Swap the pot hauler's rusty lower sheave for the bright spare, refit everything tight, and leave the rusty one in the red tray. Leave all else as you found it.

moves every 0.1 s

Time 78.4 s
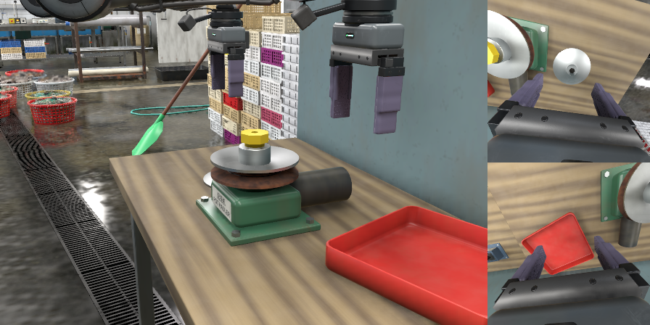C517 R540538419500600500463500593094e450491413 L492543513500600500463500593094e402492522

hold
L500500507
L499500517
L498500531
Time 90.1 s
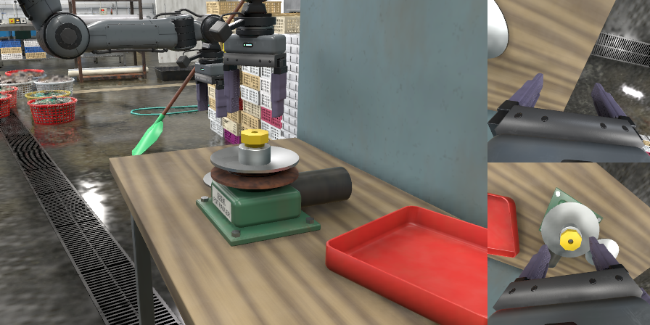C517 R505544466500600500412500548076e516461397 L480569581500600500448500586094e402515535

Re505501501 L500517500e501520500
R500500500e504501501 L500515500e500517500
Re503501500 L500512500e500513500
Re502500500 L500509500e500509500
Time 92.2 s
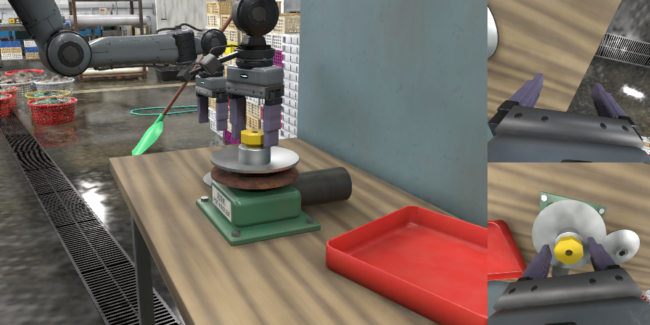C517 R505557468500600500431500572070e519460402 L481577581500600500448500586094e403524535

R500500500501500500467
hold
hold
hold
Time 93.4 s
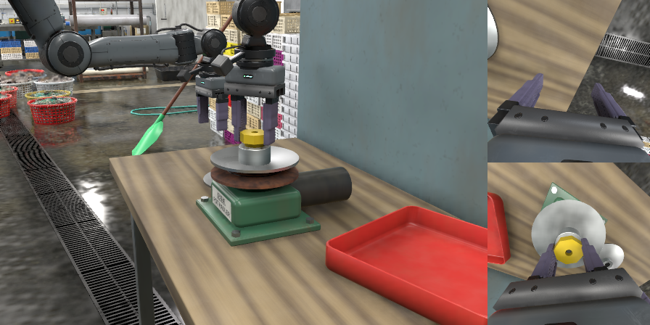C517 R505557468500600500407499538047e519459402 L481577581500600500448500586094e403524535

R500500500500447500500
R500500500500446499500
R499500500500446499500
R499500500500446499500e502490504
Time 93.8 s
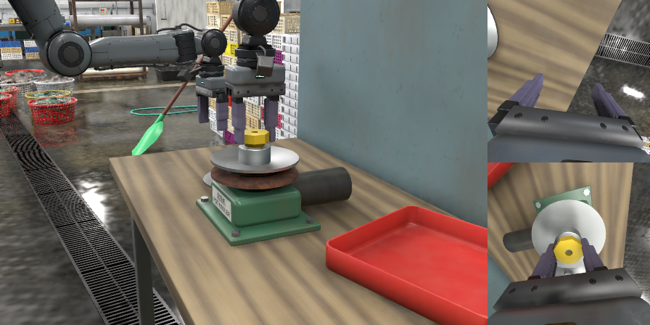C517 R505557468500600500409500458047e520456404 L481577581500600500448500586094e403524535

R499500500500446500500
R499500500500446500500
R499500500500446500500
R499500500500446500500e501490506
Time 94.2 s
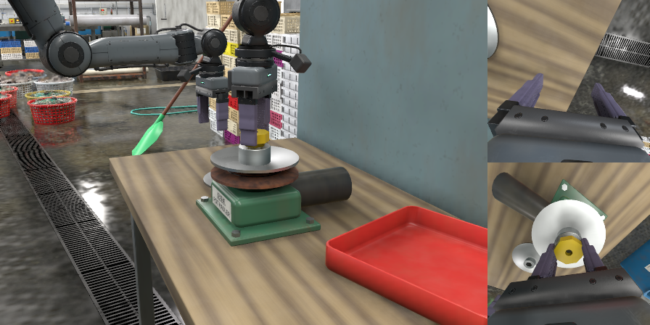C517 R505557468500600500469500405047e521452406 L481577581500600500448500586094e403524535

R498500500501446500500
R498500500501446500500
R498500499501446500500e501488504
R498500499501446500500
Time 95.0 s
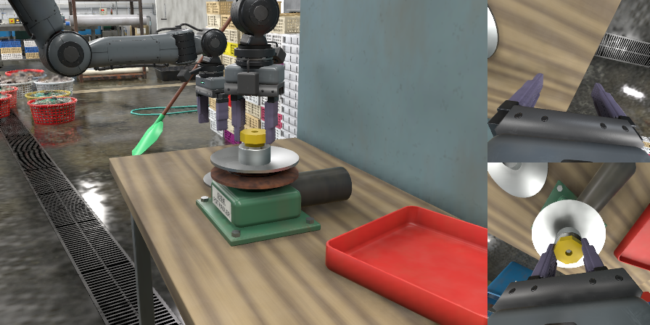C517 R505557468500600500597500476047e521445410 L481577581500600500449500586094e403524535

R499500499500446500500e500502496 Le499500500
R499500498500446500500
R499500499500446501500e500500499
R500500499500446501500e500502498
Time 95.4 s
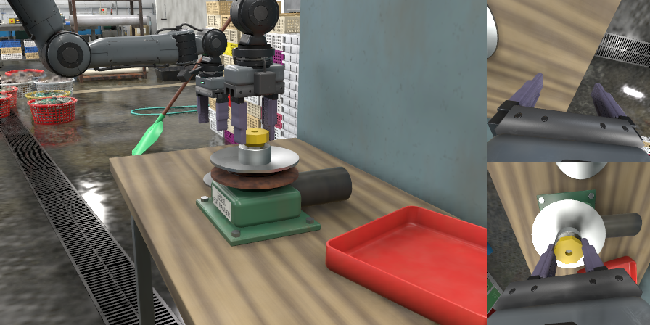C517 R505557468500600500583500555047e521445410 L481577581500600500448500586094e402524535

R500500499500446500500
R500500499500446500500
R500500499500452500500
R500500499500462500500
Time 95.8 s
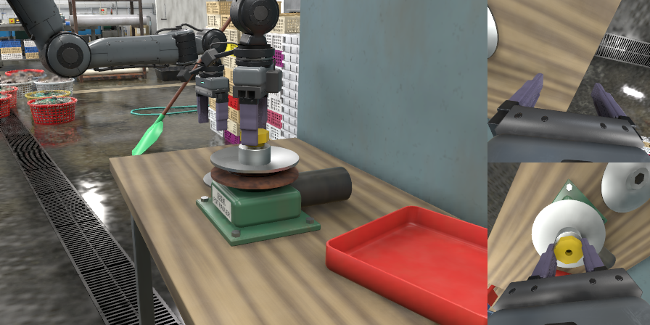C517 R505557468500600501523499597047e521444410 L480577581500600500448500586094e402525535

R500500499499475500500
hold
R500500499500498500500
hold
hold
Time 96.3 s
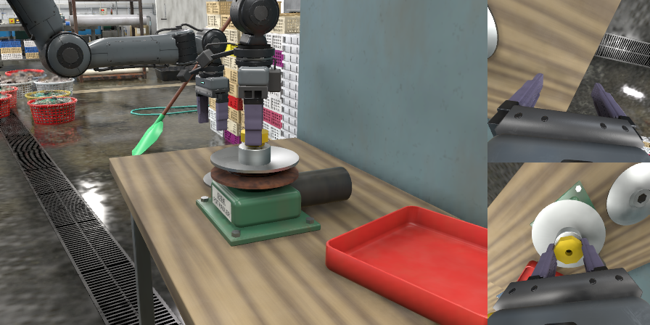C517 R505557468500600501508499600047e521443411 L480577581500600500448500586094e402525535

R500500499499500500514
hold
hold
hold
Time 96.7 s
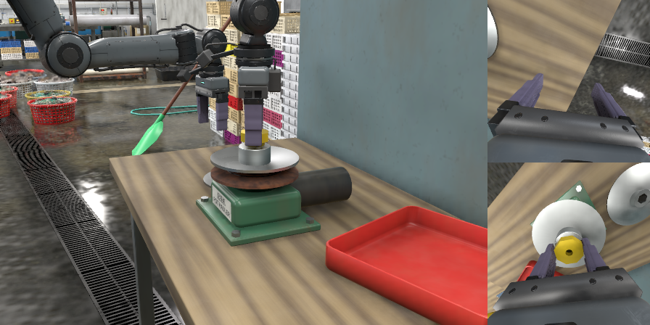C517 R505557468500600500508500600058e521443411 L480577581500600500448500586094e402525535

hold
hold
R500500501500509500500
R500500501500524500500
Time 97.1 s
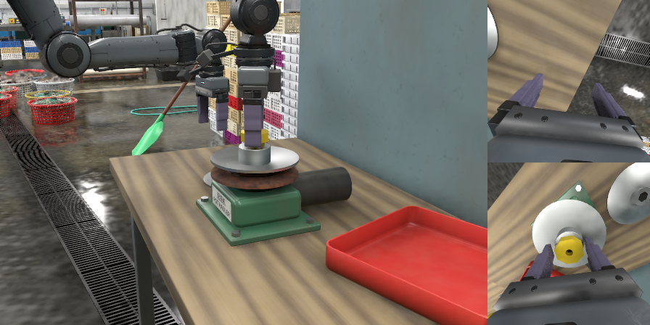C517 R505557468500600500513500599061e521443411 L480577581500600500448500586094e402525535

R500500500500538500500
R501500500500548500500e500507494 Le500499500
R501500500500553500500
R500500501500554500500
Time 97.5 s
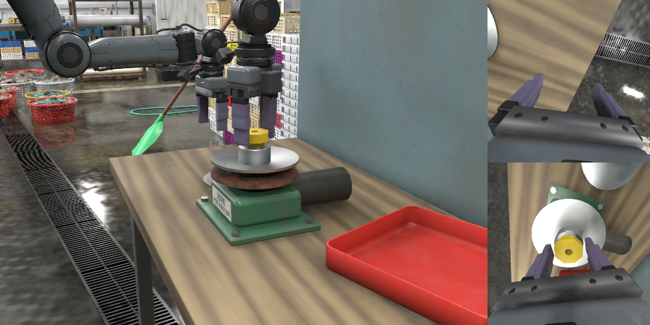C517 R506557468500600500573500569061e521446409 L480577581500600500448500586094e402524535

R499500500500554500500
R500500500500554500500e499508496
R500500500500555500500
R500500500500555499500
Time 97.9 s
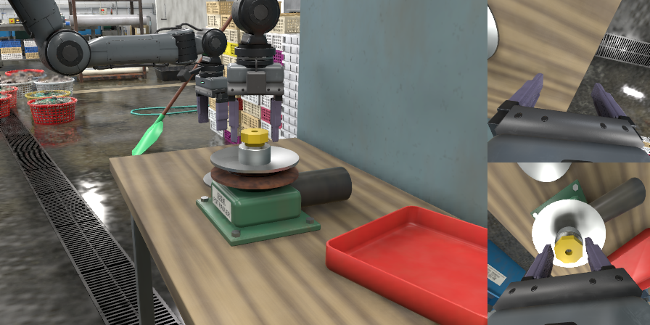C517 R505557468500600500600500492061e521451407 L481577581500600500448500586094e402523535

R500501500500554500500
R500500500500554500500e499508497
R501500500500555500500
R500499500500555500500
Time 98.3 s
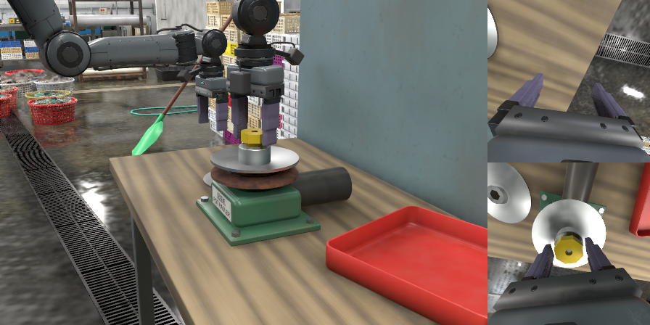C517 R505557468500600500561500421061e520455404 L480577581500600500448500586094e402524535

R500500500500554500500e499506497
R500501500500554500500
R500500500500554500500
R500500500500554500500
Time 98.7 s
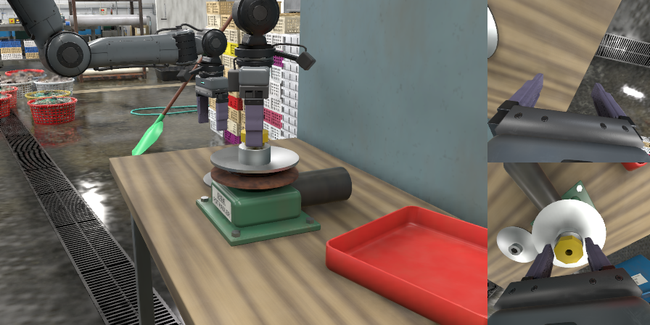C517 R505557468500600500483500401061e520458403 L480577581500600500448500586094e402524535

R500500500500554500500e499505498
R500500500499555500500
R500500500500555500500e499503500
R499500500500554500500e500498502
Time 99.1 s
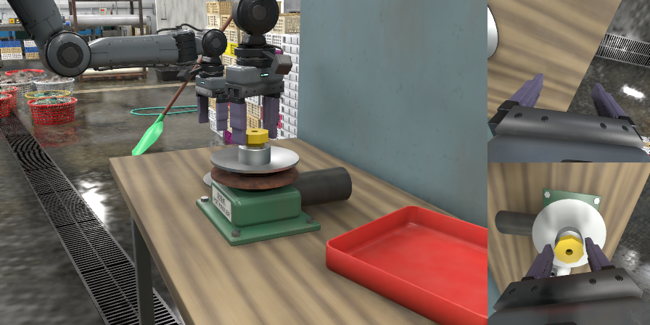C517 R505557468500600500416500446061e519461402 L481577581500600500448500586094e402524535

R500500499500554500500
R500500500500554500500e499505498
R500500500500555500500e501497501
R500500501500555500500e502493502
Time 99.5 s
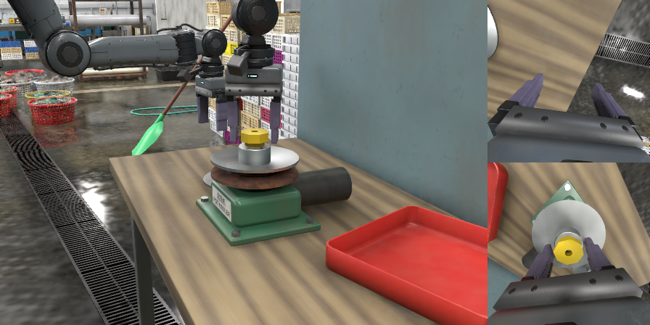C517 R505557468500600500403500526061e519460402 L480577581500600500448500586094e402524535

R500500500500548500500
R500500500500538500500
R500500500500525500500
R500500500500511500500
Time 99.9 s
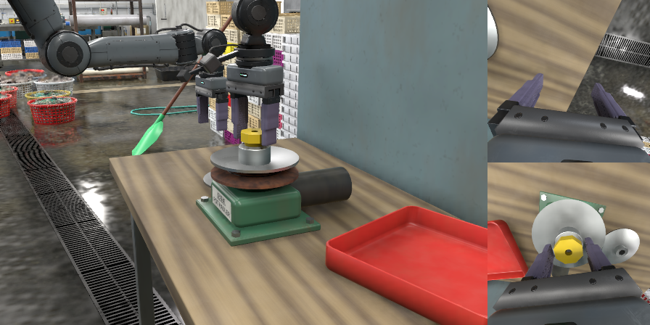C517 R505557468500600500434500575061e519461402 L480577581500600500448500586094e402524535

hold
hold
R500500500500499500476
hold
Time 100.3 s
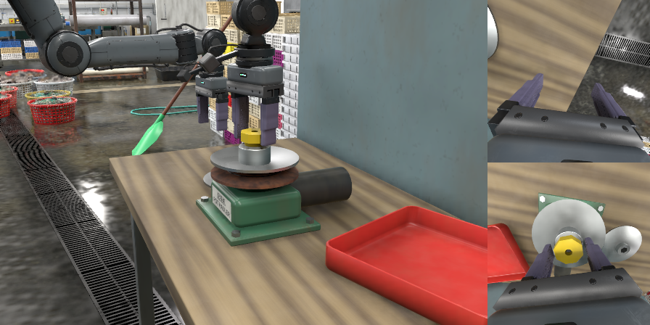C517 R505557468500600500435500576061e519461402 L480577581500600500448500586094e402524535

hold
hold
hold
hold
R500500500500498500500
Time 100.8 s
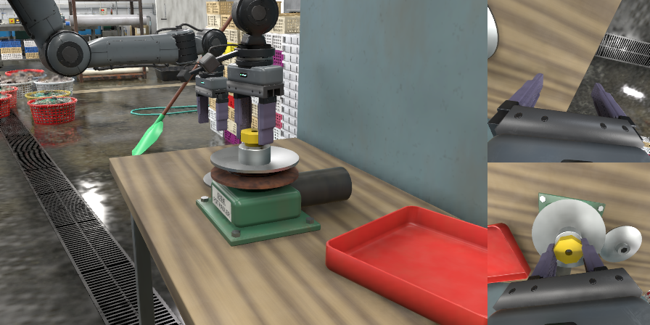C517 R505557468500600500435500576047e519461402 L480577581500600500448500586094e402524535

R500500500500484500500
R500500500500468500500
R500500500500456500500e502492502
R500500500500449500500
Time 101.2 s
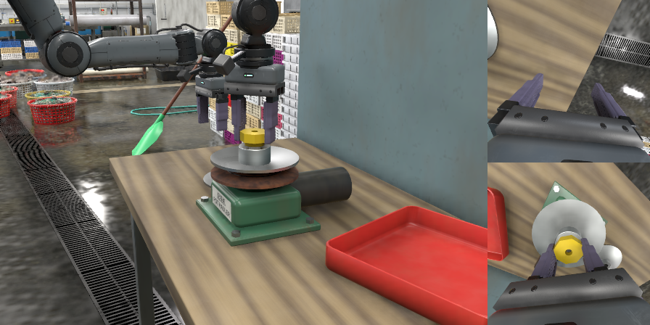C517 R505557468500600500405500533047e519460402 L480577581500600500448500586094e402524535

R500500500500446500500
R500500500500446500500e502490502
R500500500500446500500
R500500500500445500500
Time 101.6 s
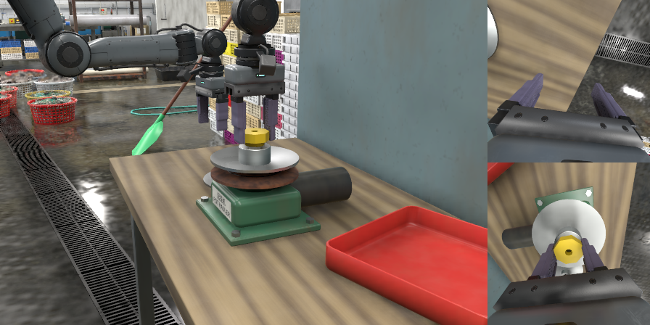C517 R505557468500600500412500453047e520456404 L480577581500600500448500586094e402524535

R500500500500445500500
R500500500500446500500e501491506
R500500500500446500500
R500500500500445500500
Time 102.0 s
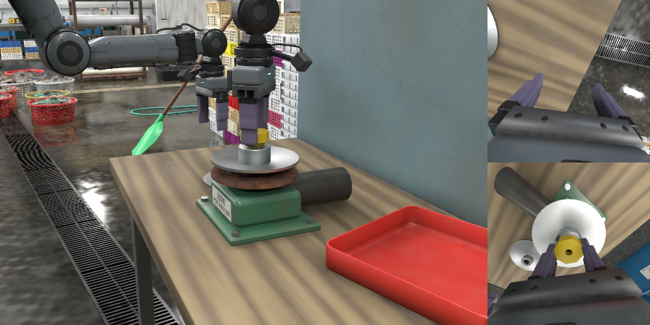C517 R505557468500600500476500403047e520452405 L481577581500600500448500586094e402523535

R500500500500445500500e501491506
R500500500500446500500
R500500500500446500500
R500500500500445500500e500490507
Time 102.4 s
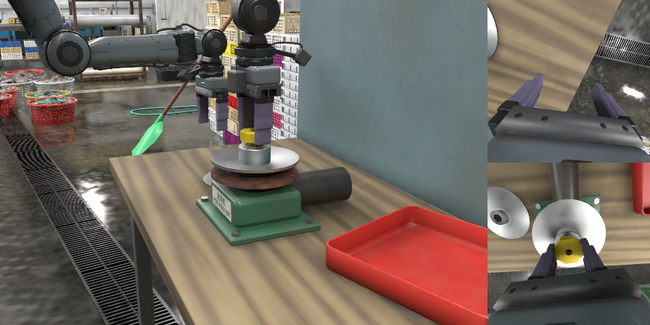C517 R505557468500600500555500417047e521449407 L481577581500600500448500586094e402524535

R500500500500445500500
R500500500500446500500
R500500500500445500500e501499501
R500500500500445500500
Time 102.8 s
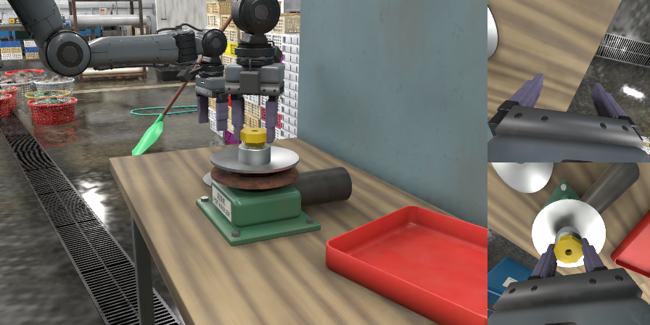C517 R505557468500600500599500485047e521446409 L480577581500600500448500586094e402524535

R500500500500446500500
R500500500500446500500e500501499 Le500501500
R500500500500445500500
R500500500500445500500e500501499 Le501500500
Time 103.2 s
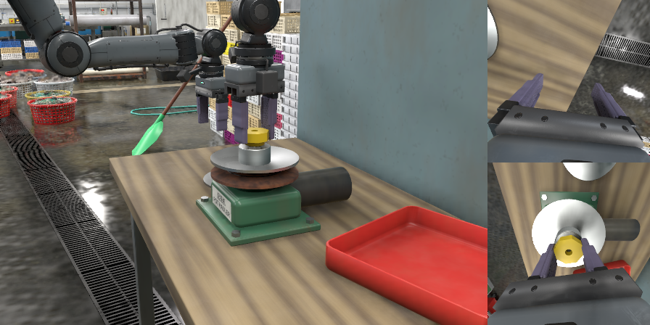C517 R505557468500600500578500563047e521445410 L480577581500600500449500586094e402524535

R500500500500446500500e500502498 Le502499500
R500500500500447500500
R500500500500456500500
R500500500500468500500
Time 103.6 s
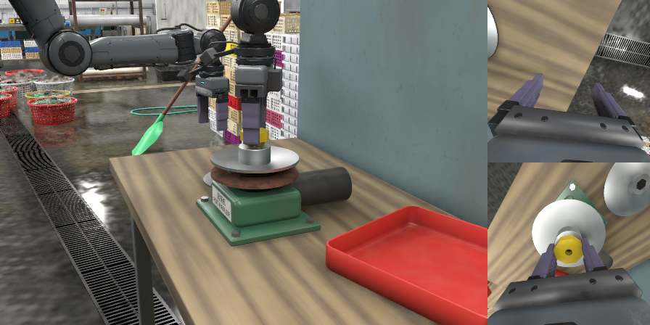C517 R505557468500600500518500598047e521444410 L481577581500600500448500586094e403524535

R500500500500483500500
hold
R500500500500499500500
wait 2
R500500500500500500514
